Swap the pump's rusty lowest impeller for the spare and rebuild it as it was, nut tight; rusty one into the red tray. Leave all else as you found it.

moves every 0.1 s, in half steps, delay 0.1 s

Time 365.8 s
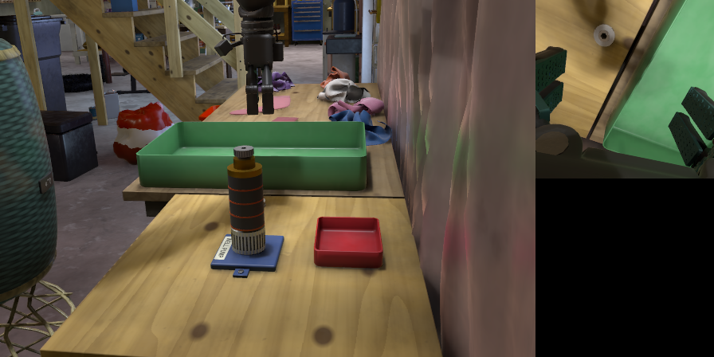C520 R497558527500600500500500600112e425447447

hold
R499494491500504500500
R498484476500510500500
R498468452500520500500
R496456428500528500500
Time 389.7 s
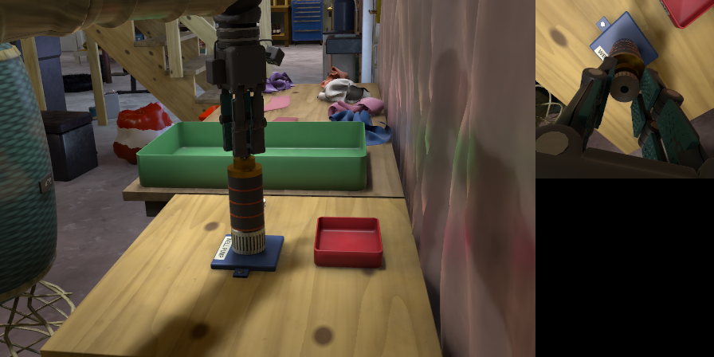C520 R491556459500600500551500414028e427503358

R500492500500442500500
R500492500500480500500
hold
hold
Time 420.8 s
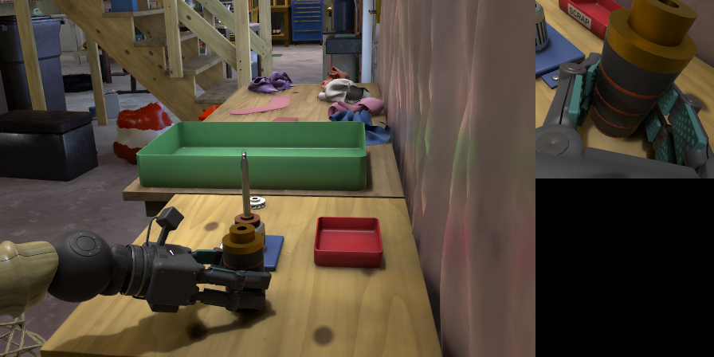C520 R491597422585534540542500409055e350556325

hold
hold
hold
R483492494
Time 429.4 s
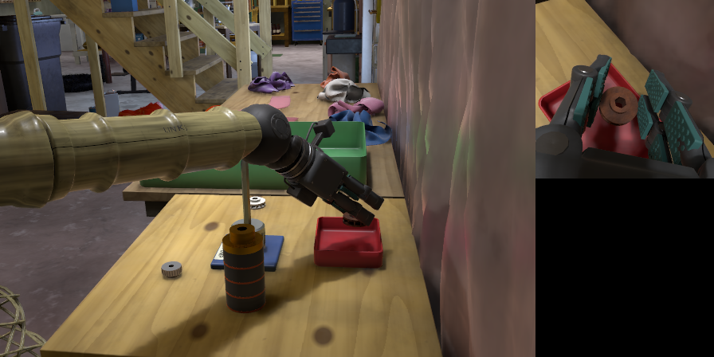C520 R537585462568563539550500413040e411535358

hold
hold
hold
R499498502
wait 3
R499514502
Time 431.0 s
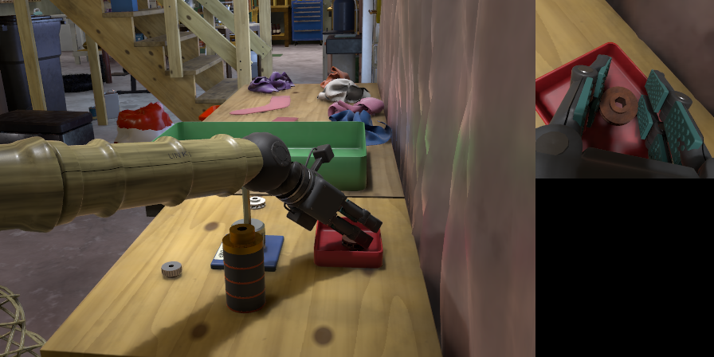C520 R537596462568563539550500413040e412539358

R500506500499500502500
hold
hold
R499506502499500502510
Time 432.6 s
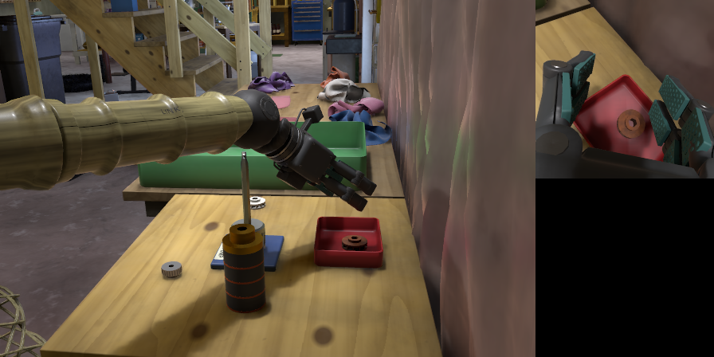C520 R532579472568562539550500413070e413532360

R461450584503500499500e521472531
R453460583503500499500e521476531
R446474584501500496500e519480528
R436494577e517490523
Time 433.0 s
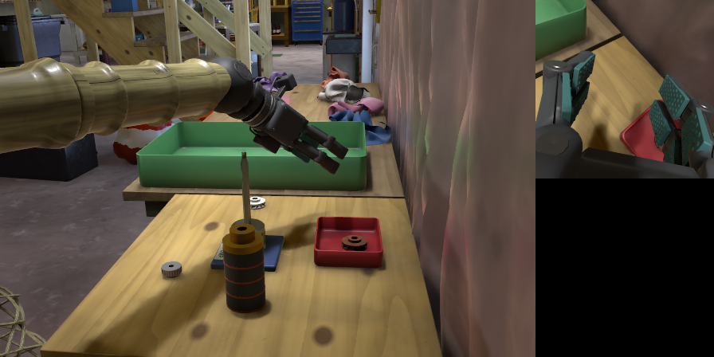C520 R523570490569561539549500413070e417526367

R426516569501498498500e515502516
R421532558503498499500e515514512
R421542552503500497500e516520510
R420548550e519524513
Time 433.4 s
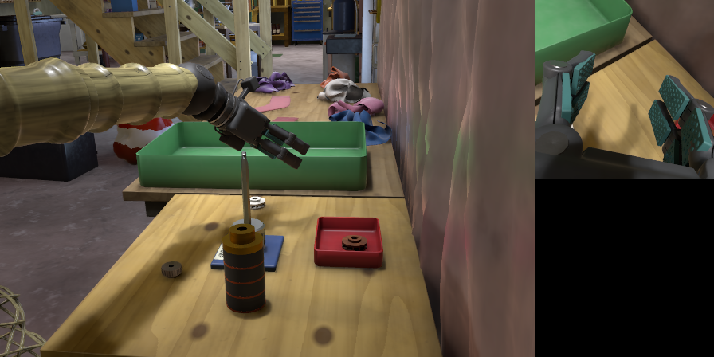C520 R507574505570559540550500413070e421526371

R426546545e520526514
R443534534501498498500
R462522522
R481512512
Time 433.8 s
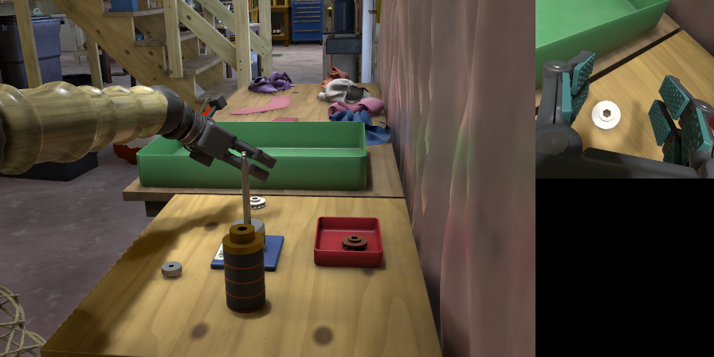C520 R493583513571557541550500413070e425531374

hold
R500500500
hold
R500502500500502500483
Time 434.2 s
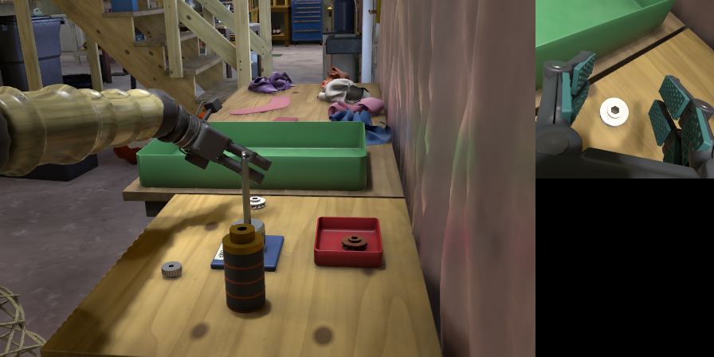C520 R491584514571557541550500414070e426532375

R506520502500506500500
R509536503500510500500
R511546504500512500500e521530518
R509546503500510500500e519534518
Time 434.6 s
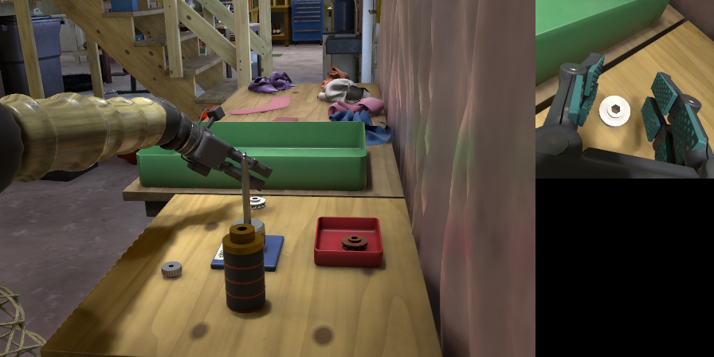C520 R493589515573557537545500411053e428534377

R504540501e512526513
R500530500e506518507
R497516501e503512499
hold
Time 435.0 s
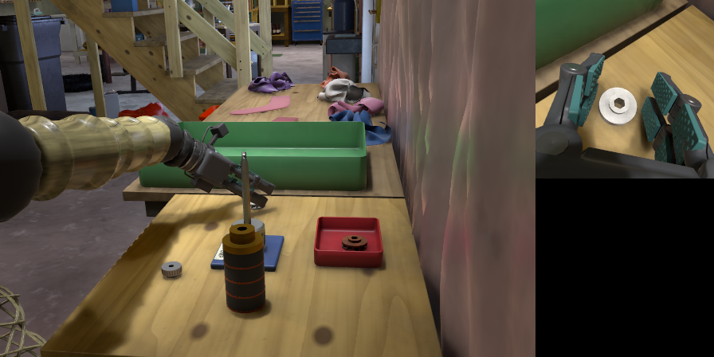C520 R494597515574558535542500409053e430539379

hold
R500498500
R500498500500500500460
R500500500500500500460
R500500500500500500460
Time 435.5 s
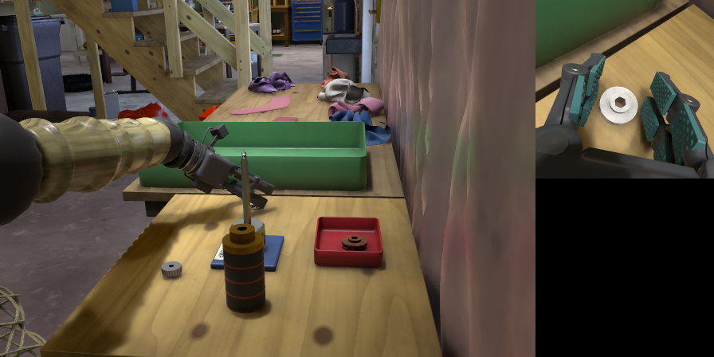C520 R493597515574557535543500410051e431540379

R500500500500500500490
R499500502500500500490
R499500502500500500490
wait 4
R501480498
R503456491e488474491
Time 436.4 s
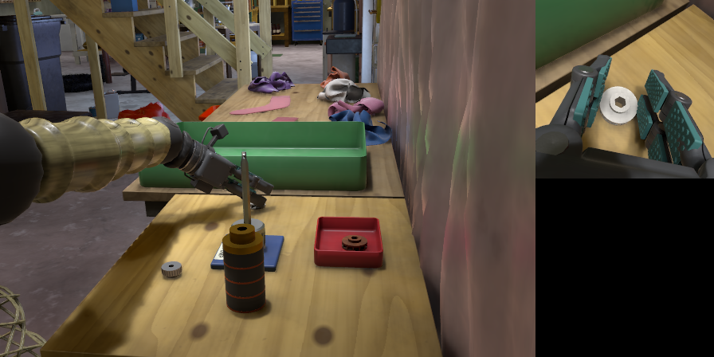C520 R493597515574557535543500410040e431540379

R511434470500498500500e471466470
R520422450500496500500e454460451
R526416435500494500500e443456445
R525416431500494500500e439456446
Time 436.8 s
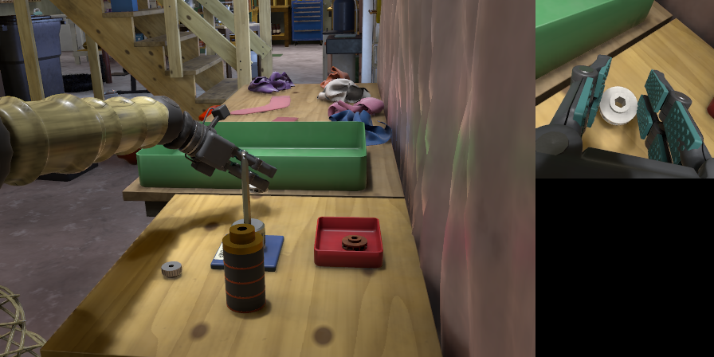C520 R496584508574557536544500410040e424533373

R524418428500494500500e438464448
R521422425500494500500e436474447
R510424421500494500500e431480443
R497428416500494500500e428490442
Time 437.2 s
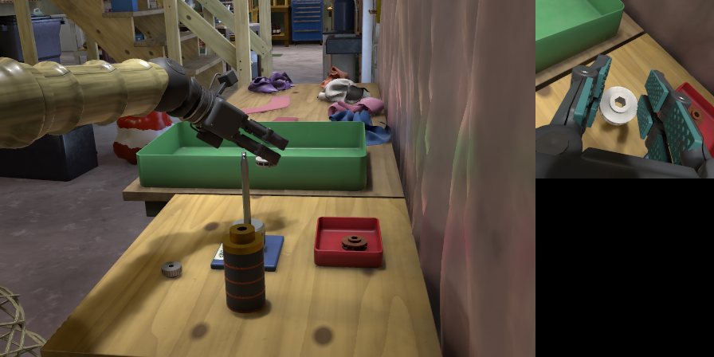C520 R501566493572557540548500412040e410525360

R483436413498494499500e422496439
R473446411497494501500e420504441
R468450414499494502500e417510442
R466458419500494500500e421518448
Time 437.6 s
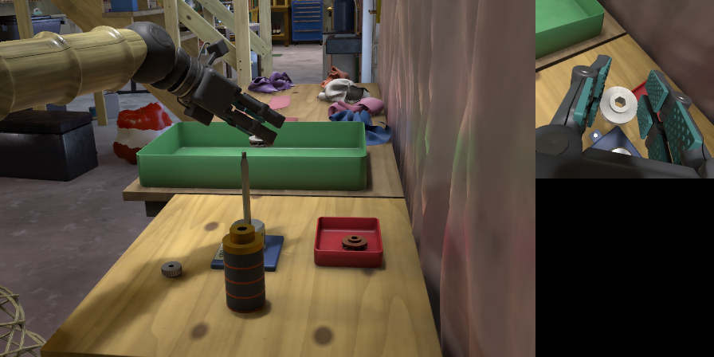C520 R497552473570557543552500415040e393524347

R474486444e445522463
R488510470
R497516490499500502500
hold
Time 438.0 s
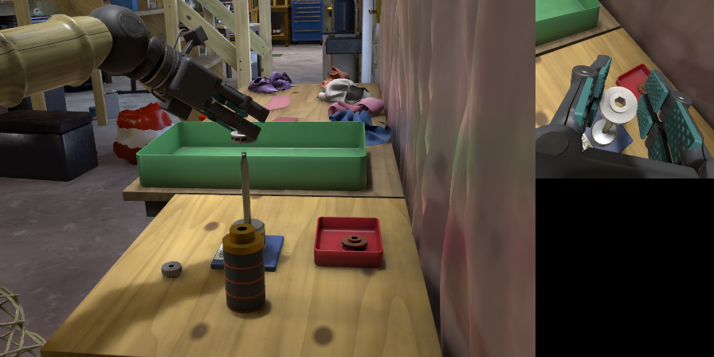C520 R492548460569557545555500416040e381528339

hold
hold
hold
hold
R499508502
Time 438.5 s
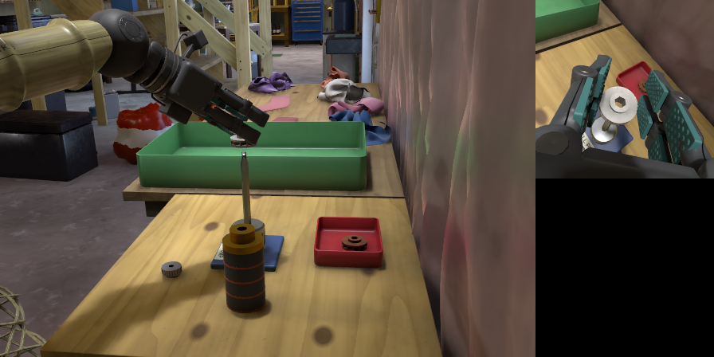C520 R492549460568558545555500416040e380529339

R499518502
R500524500
R500524500
R499522502
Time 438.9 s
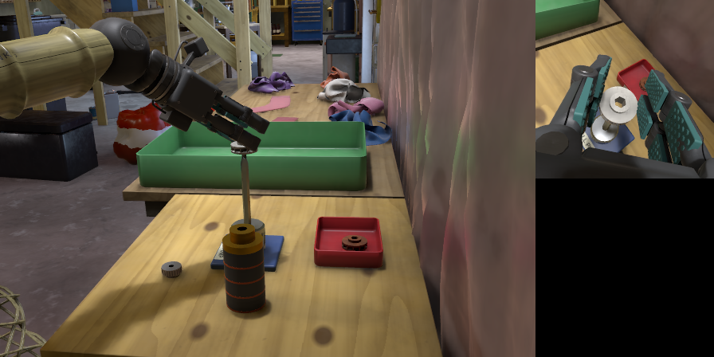C520 R492552460568558545555500416040e380530339

R499522502
R500522500
R500520500
R501514503
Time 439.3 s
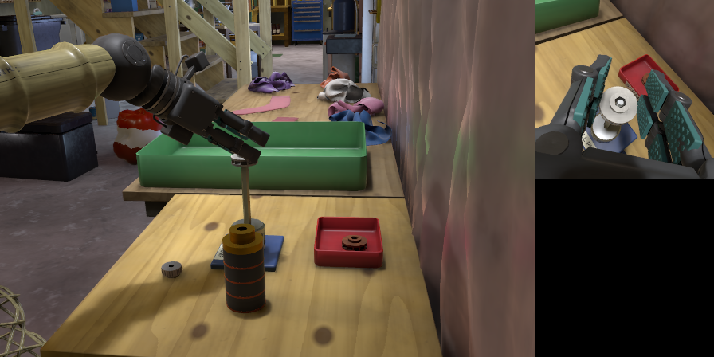C520 R491557460568558545555500416040e380531338

hold
hold
hold
R502518501
